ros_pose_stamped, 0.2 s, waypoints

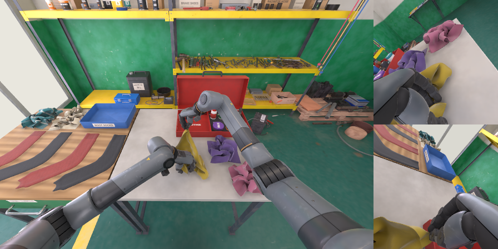R 670 0 959, 0 0 -100, 58 82 0, 0, tips 16 46 123, 24 55 125, 6 48 124, -14 42 56. L 491 6 843, 0 0 -100, -32 95 0, 28, tips 17 -25 124, 26 -69 125, 6 -69 124, -13 -40 67. Base. Head 0 42. Camera 134 0 1461, 74 0 -67, 0 -100 0
right_pose: {position: {x: 0.6698, y: 0.0004, z: 0.9595}, orientation: {x: -0.304, y: -0.953, z: 0.001, w: 0.001}}
right_gripper: {position: 0.0000}
right_thumb: {thumb_x: 0.0162, thumb_y: 0.0457, thumb_z: 0.1226}
right_index: {index_x: 0.0242, index_y: 0.0550, index_z: 0.1250}
right_middle: {middle_x: 0.0056, middle_y: 0.0483, middle_z: 0.1241}
right_ring: {ring_x: -0.0135, ring_y: 0.0424, ring_z: 0.0563}
left_pose: {position: {x: 0.4911, y: 0.0057, z: 0.8428}, orientation: {x: -0.160, y: 0.987, z: 0.000, w: 0.002}}
left_gripper: {position: 0.0275}
left_thumb: {thumb_x: 0.0169, thumb_y: -0.0249, thumb_z: 0.1237}
left_index: {index_x: 0.0255, index_y: -0.0689, index_z: 0.1249}
left_middle: {middle_x: 0.0056, middle_y: -0.0689, middle_z: 0.1244}
left_ring: {ring_x: -0.0131, ring_y: -0.0403, ring_z: 0.0666}
base: {forward: 0.0000, left: 0.0000, turn_left: 0.000}
head: {pan: 0.001, tilt: 0.734}

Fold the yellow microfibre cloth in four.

right_pose: {position: {x: 0.6697, y: 0.0005, z: 0.9597}, orientation: {x: -0.304, y: -0.953, z: 0.001, w: 0.001}}
right_thumb: {thumb_x: 0.0205, thumb_y: 0.0690, thumb_z: 0.1112}
right_index: {index_x: 0.0234, index_y: 0.0413, index_z: 0.1191}
right_middle: {middle_x: 0.0056, middle_y: 0.0371, middle_z: 0.1176}
right_ring: {ring_x: -0.0134, ring_y: 0.0423, ring_z: 0.0566}
left_pose: {position: {x: 0.4912, y: 0.0057, z: 0.8428}, orientation: {x: -0.160, y: 0.987, z: 0.000, w: 0.002}}
left_gripper: {position: 0.0176}
left_thumb: {thumb_x: 0.0170, thumb_y: -0.0309, thumb_z: 0.1237}
left_index: {index_x: 0.0245, index_y: -0.0634, index_z: 0.1249}
left_middle: {middle_x: 0.0056, middle_y: -0.0644, middle_z: 0.1244}
left_ring: {ring_x: -0.0131, ring_y: -0.0398, ring_z: 0.0666}
base: {forward: 0.0000, left: 0.0000, turn_left: 0.001}
head: {pan: -0.001, tilt: 0.734}
